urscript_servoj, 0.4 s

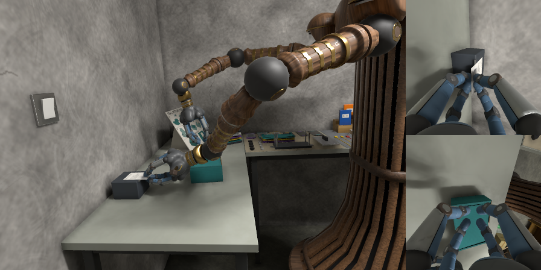R joints 22 94 -111 76 112 -82 -92, 712 -102 945, -28 -3 -96, -74 64 20, 27, tips 0 -23 179, 24 0 179, 0 24 179, -23 0 179. L joints 38 80 -128 94 -14 -57 -14, 893 200 876, 94 -2 -34, 25 70 66, 7, tips 0 12 180, 14 0 180, 0 -14 180, -13 0 180. Torso joints 354. Base. Camera 531 1135 1236, 13 -97 -21, -99 -12 -8
servoj([0.3890, 1.6481, -1.9425, 1.3287, 1.9471, -1.4344, -1.6037]) # right
rq_move(219) # right
set_thumb([0.000, -0.023, 0.179]) # right
set_index([0.024, 0.000, 0.179]) # right
set_middle([0.000, 0.024, 0.179]) # right
set_ring([-0.023, 0.000, 0.179]) # right
servoj([0.6572, 1.3983, -2.2327, 1.6344, -0.2415, -1.0005, -0.2395]) # left
rq_move(246) # left
set_thumb([0.000, 0.012, 0.180]) # left
set_index([0.014, 0.000, 0.180]) # left
set_middle([0.000, -0.014, 0.180]) # left
set_ring([-0.013, 0.000, 0.180]) # left
set_torso([0.354])
set_base([0.000, 0.000, 0.0000])

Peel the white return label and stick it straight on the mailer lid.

set_index([0.023, 0.000, 0.179]) # right
servoj([0.6566, 1.3982, -2.2326, 1.6332, -0.2412, -0.9994, -0.2395]) # left
rq_move(255) # left
set_thumb([0.000, -0.001, 0.172]) # left
set_index([-0.005, 0.001, 0.168]) # left
set_middle([-0.001, 0.003, 0.169]) # left
set_ring([0.006, -0.001, 0.168]) # left
set_base([0.000, 0.000, 0.0001])
